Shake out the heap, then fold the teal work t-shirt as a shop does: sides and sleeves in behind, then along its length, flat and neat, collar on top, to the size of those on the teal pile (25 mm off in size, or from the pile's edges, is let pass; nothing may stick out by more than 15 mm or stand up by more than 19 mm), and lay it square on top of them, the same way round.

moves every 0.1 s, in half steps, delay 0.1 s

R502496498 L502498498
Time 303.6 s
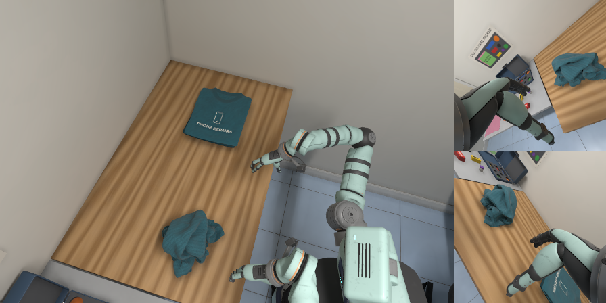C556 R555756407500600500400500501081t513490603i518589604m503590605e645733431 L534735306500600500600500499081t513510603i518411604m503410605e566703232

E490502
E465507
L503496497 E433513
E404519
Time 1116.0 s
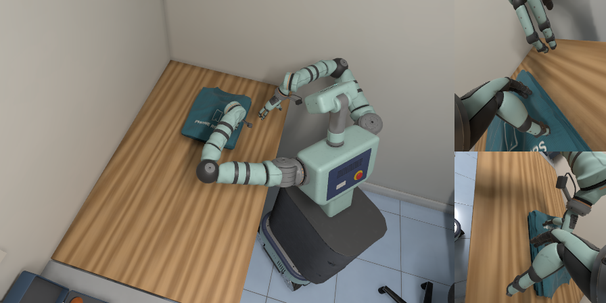C556 R571781500515597522411522461081t513490603i518588605m503590605e646742539 L533793494494600503469501405064t513499604i518423605m504422605e501757402

L498498485t500495500i500504500m500505500
L496496484t500496500i500502500m500501500
L496496484t500499500m500502500
L499496483t500496500i500504500m500505500
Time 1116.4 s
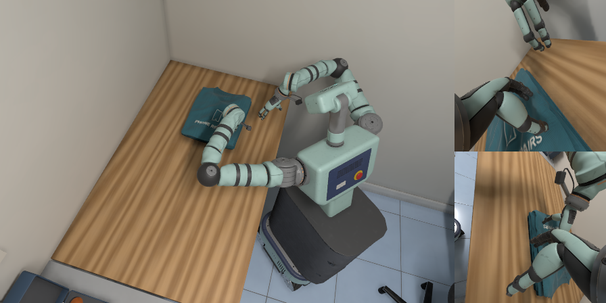C556 R571781500515597522411522461081t513490603i518588605m503590605e646742539 L532793491494600503469501405055t513494604i518427605m504427605e502755399

L499496483t500496500
L498496485t500496500i500505500m500505500
L496498484t500496500i500505500m500505500
L496498484t500496500i500505500m500505500
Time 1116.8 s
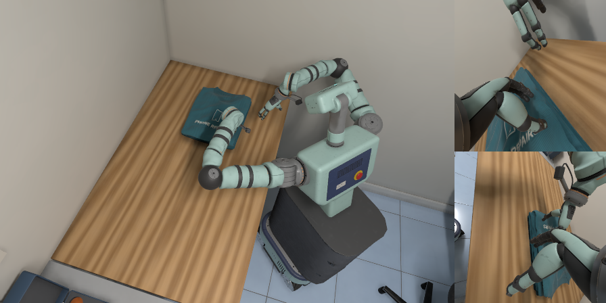C556 R571781500515597522411522461081t513490603i518588605m503590605e646742539 L530793487494600503469501405046t513491605i518431605m504432605e504752393

L498496485t500496500i500505500m500505500
L499496483500502500500t500496500i500505500m500505500
L497496482t500496500i500505500m500504500
L496496484t500496500i500506500m499505500
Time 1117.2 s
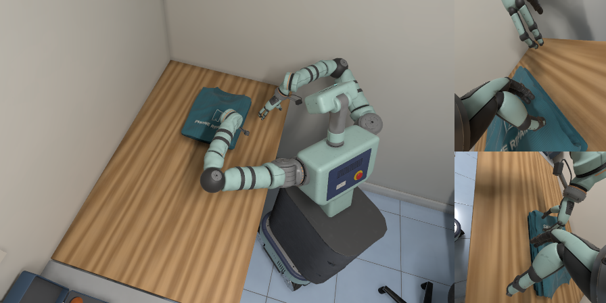C556 R571781500515597522411522461081t513490603i518588605m503590605e646742539 L529793484494600503468501405037t513487605i518437605m504437605e506749390

L498498485t500496500
L498500485t500495500
L499508490t500498500m501500500
L502518497t500494499i500504499m500502500
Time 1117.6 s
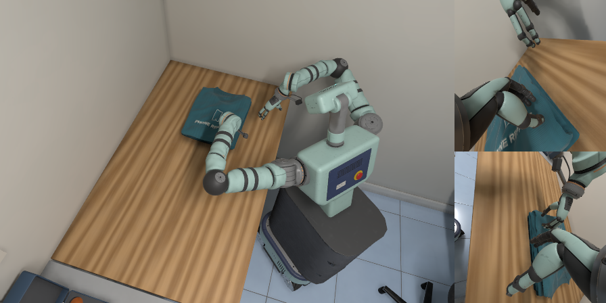C556 R571781500515597522411522461081t513490603i518588605m503590605e646742539 L528793481494600503468501405026t513481605i518443605m503442605e509745386

L501524498t500498500i501500500m500501500
L501524498t500495499i500503499m500502499
L503518499t500501500i500498500m500499500
L504510498t500501500m500499500
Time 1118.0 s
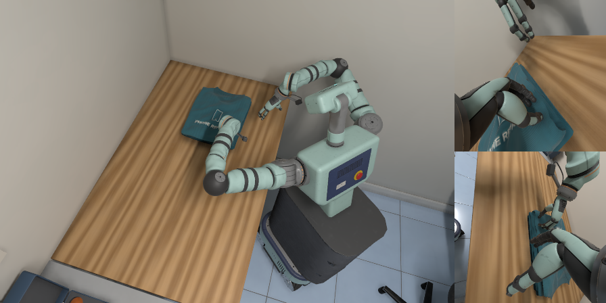C556 R571781500515597522411522461081t513490603i518588605m503590605e646742539 L528799481494600503468501405020t513477604i518445605m503444605e508746386

hold
L503498499
hold
hold
L503502499
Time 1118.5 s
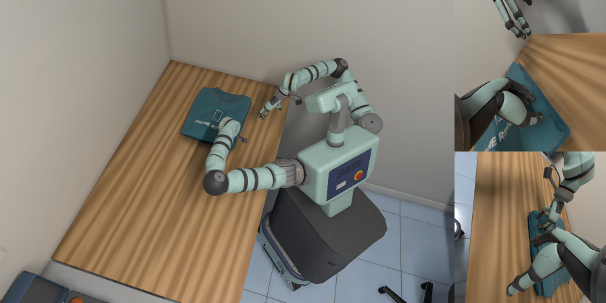C556 R571781500515597522411522461081t513490603i518588605m503590605e646742539 L528800481494600503468501405023t513478604i518443605m503443605e508747386

L503506499t500503500i500497500m500498500
Lt500504501
L501500498t500506501i500496501m500496501
Lt501507501i500495501m500495501
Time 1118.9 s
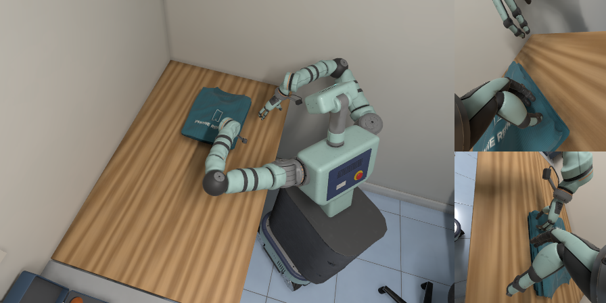C556 R571781499515597522411522461081t513490603i518588605m503590605e646742539 L528801481494600503468501405025t512479604i518441605m503442605e508747387

Lm500494501
Lt501507501i500496500
Lt501508501
Lm500497500
Lt500510500i500496500m500496500
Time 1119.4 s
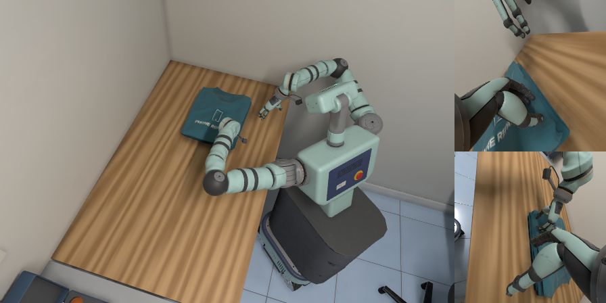C556 R571781500515597522411522461081t513490603i518588605m503590605e646742539 L528801481494600503468501405032t513481605i518438605m503437605e508747387

Lt500511500i500495500m500496500
Lt500511500
Lm500497501
Lt500511500i500496500m500495501
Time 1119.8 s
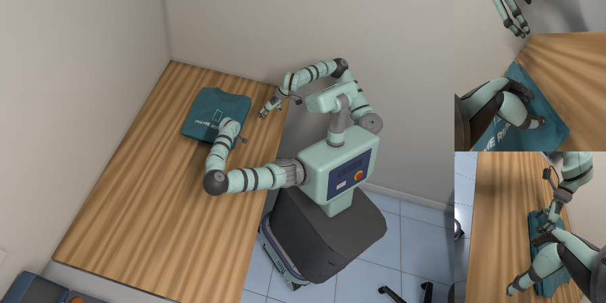C556 R571781500514597522411522461081t513490603i518588605m503590605e646742539 L528801481494600503468501405040t513486604i518434605m503435605e508747387

hold
Lt500511499i500495500m501494500
Lt500509499i500496500m501494500
Lt500509499i500494500m500493500
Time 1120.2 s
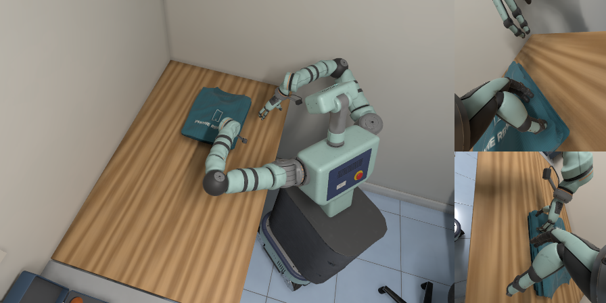C556 R571781499515597522411522461081t513490603i518588605m503590605e646742539 L528801481494600503468501405051t513494604i518430605m504430605e508747387

Lm500494500
Lt500498501i500503500m500501500
Lt500487500i500510499m500506499
Lt501479499i500515499m500509499
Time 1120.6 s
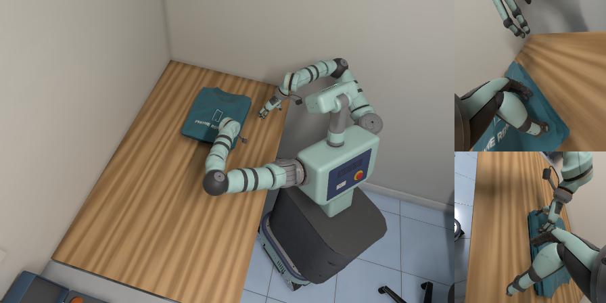C556 R571781500514597522411522461081t513490603i518588605m503590605e646742539 L528801481494600503468501405051t513494604i518430605m504429605e508747387

Lt501479498i500513499m500508499
L503500499t501486498m500506500
Lt500497499i500501500m500501500
Lt499510501i500491501m500495501
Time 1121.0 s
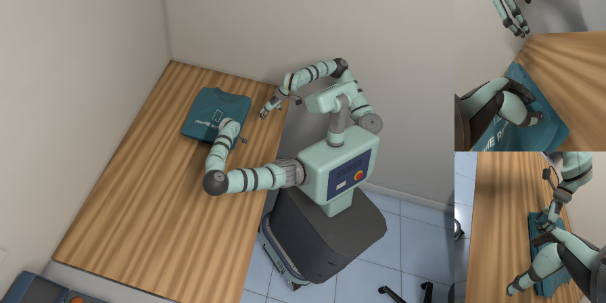C556 R571781500515597522411522461081t513490603i518588605m503590605e646742539 L528801481494600503468501405025t514476603i518441604m504437604e508747387

Lt499517502i500486501m499491501
Lt499517501i500487500m499491501
Lt499515500i500490500m499492501
Lt500512499i500493499m500493500
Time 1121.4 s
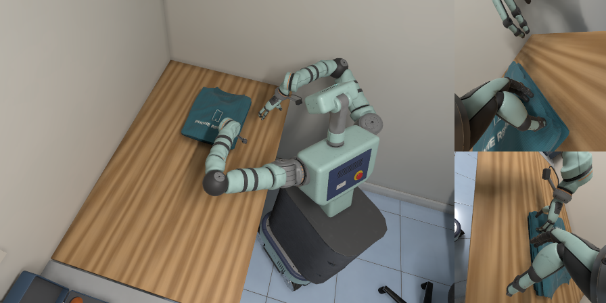C556 R571781499514597522411522461081t513490603i518588605m503590605e646742539 L528801481494600503468501405051t513492604i518428605m503429605e508747387

Li500495500
Lt500508499m500494500
Li500500501m500494500
Lt500507500i500499500m500492500
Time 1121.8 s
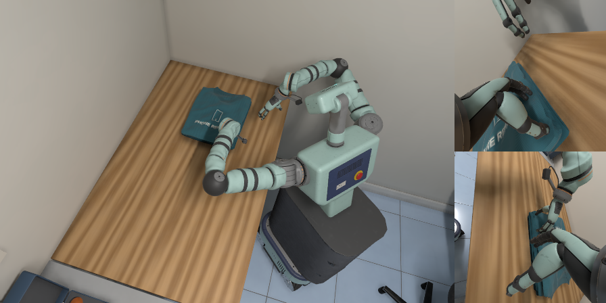C556 R571781499515597522411522461081t513490603i518588605m503590605e646742539 L528802481494600503468501405064t513501604i518423605m503424605e508747387

Lt500505500i500498500
Lt500505500i500495500m500493500
hold
Lt500502500i500497500
Lt500498501i500499500m500498501
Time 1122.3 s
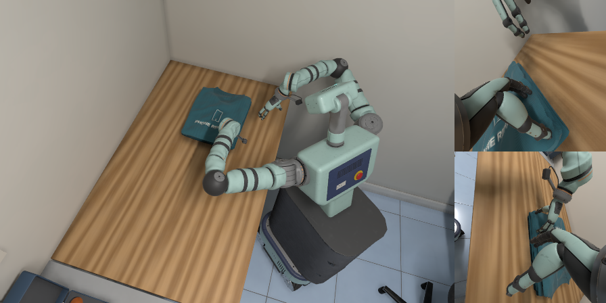C556 R571781499515597522411522461081t513490603i518588605m503590605e646742539 L528802481494600503468501405075t513505604i518419606m503417605e508747387

L501496498t500488502i500506501m500504501
L501482498t500479501i500512501m500507500
L503466499t501477500i499514501m500509500
L503458499t501483499
L503460499t500492499i500506499m500506500
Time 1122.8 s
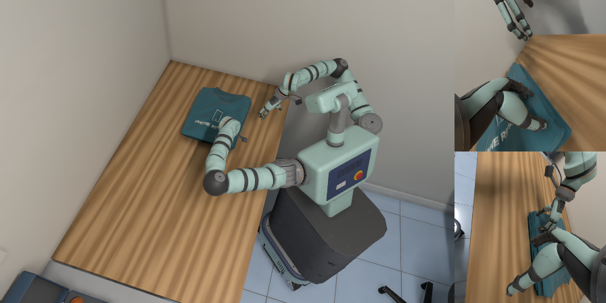C556 R571781500515597522411522461081t513490603i518588605m503590605e646742539 L528797481494600503468501405044t513485605i517431607m503425605e509746386

L501474498t499517500i501490499m500496500
Lt499521500i501486499m500493500
L503496499
Lt500508499
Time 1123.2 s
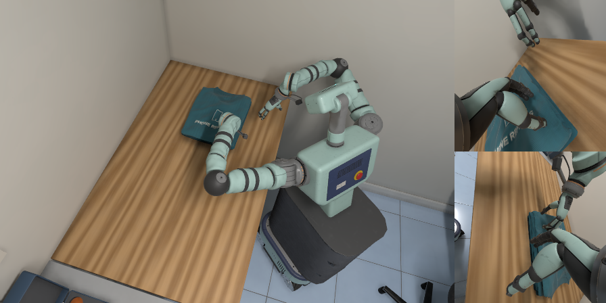C556 R571781500515597522411522461081t513490603i518588605m503590605e646742539 L528793481494600503468501405056t513493606i518426606m503424606e509745386

L503496499t500504499i500497500m500497500
L491476518501496503500
L477452542501490505500t500503500i500498500m500497500
L472440555501488505500i500498500
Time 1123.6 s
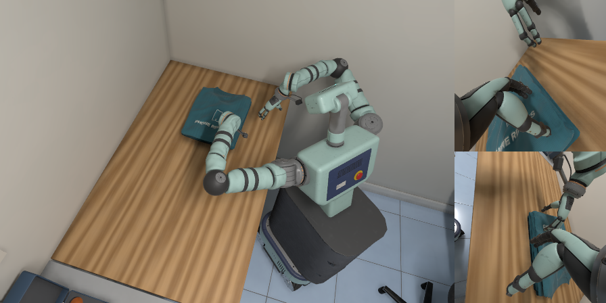C556 R571780499514597522411522461081t513490603i518588605m503590605e646742539 L526790484492600503470501405071t513502604i518419606m503419606e506749390

L471438557501488505500t500502500m500498500e473530572
L471438557500488507500t500502500i500498500m500498500
L473436556502488508500t500502500i500498500m500497500
L473436556502488508500t500503500i500497500m500497500
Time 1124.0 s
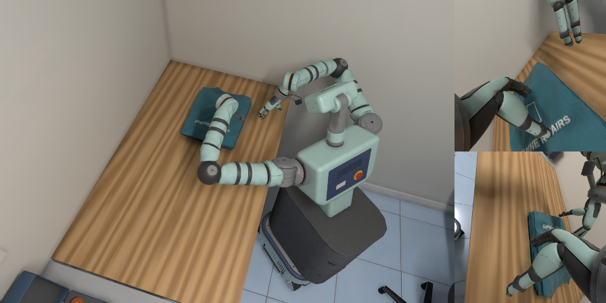C556 R571781500515597522411522461081t513490603i518588605m503590605e646742539 L519776497488599503479500402077t512505605i518416606m503416606e501753407

L472438555500488507500
L472438555502488508500t500503499i500498499m500497499
L471436557502486508500
L471436557502486508500t500503499i500496499m500497500
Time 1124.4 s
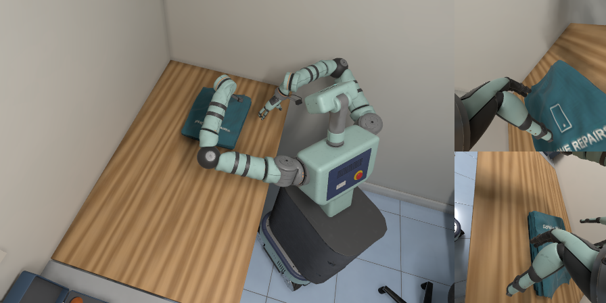C556 R571781500515597522411522461081t513490603i518588605m503590605e646742539 L513765508484599502487500401081t512508604i518415606m503413605e501752419

L473440554502488508500
L483458536501492505500
hold
hold
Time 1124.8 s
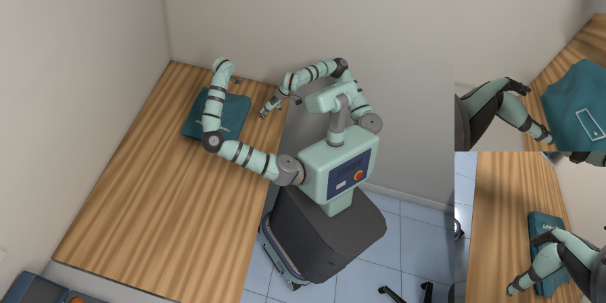C556 R571781500515597522411522461081t513490603i518588605m503590605e646742539 L506753519480598500496499400081t512510603i518412605m503410605e505747434

hold
hold
hold
L496492472
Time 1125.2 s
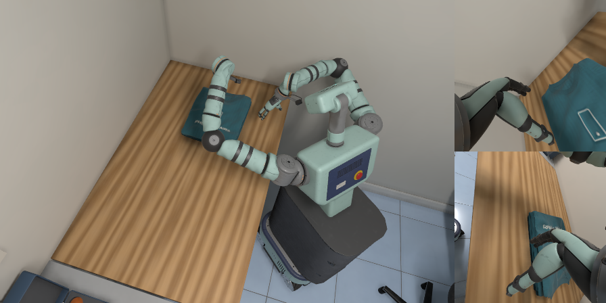C556 R571781499515597522411522461081t513490603i518588605m503590605e646742539 L506753519479598501496500400081t512510603i518412605m503410605e505748433

L490486443
L490484431
L491486434
L496490460
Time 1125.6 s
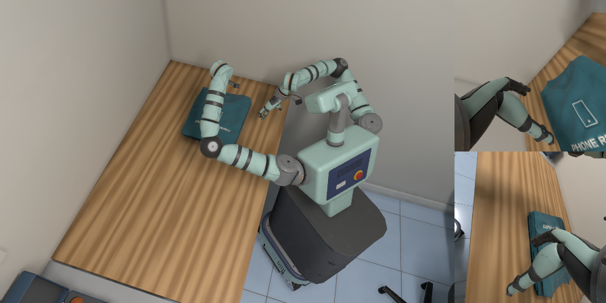C556 R571781499514597522411522461081t513490603i518588605m503590605e646742539 L504751507479598501496500400081t512510603i518412605m503410605e503747421

hold
hold
hold
hold
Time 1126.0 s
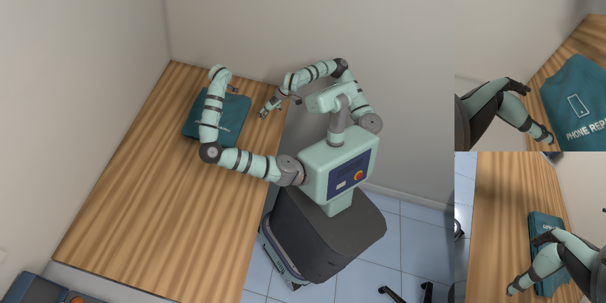C556 R571781500515597522411522461081t513490603i518588605m503590605e646742539 L503751504479598501496500400081t512510603i518412605m503410605e503747420

L495494465
L487492432
L485490419
L489490426
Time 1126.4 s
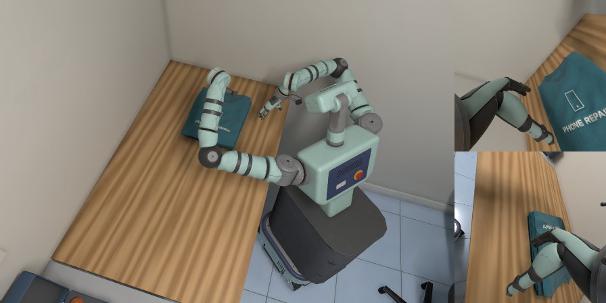C556 R571781500515597522411522461081t513490603i518588605m503590605e646742539 L501750497479598501496500400081t512510603i518412605m503410605e503746412

L495492457
hold
R503498502 L502496501
hold
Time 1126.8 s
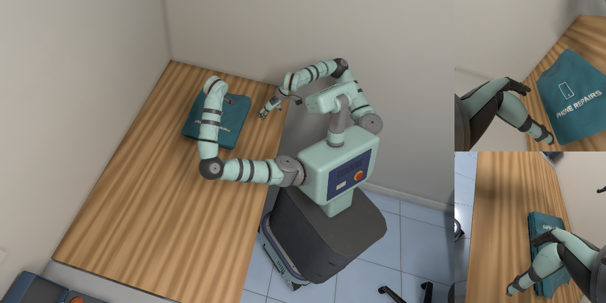C556 R571781500515597522411522461081t513490603i518588605m503590605e646742539 L500749487479598501496500400081t512510603i518412605m503410605e504745402

hold
L497494466
L491492437
L489490426
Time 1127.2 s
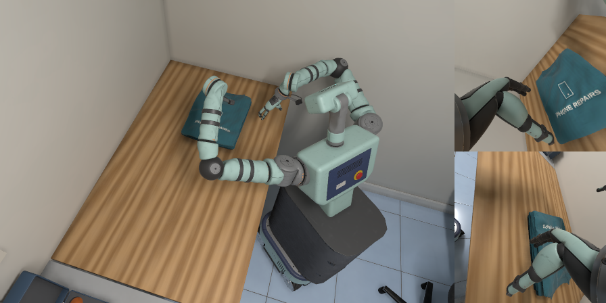C556 R571781500515597522411522461081t513490603i518588605m503590605e646742539 L498749482479598501496500400081t512510603i518412605m503410605e506744395

L487490432
L494494459
L500496488
hold
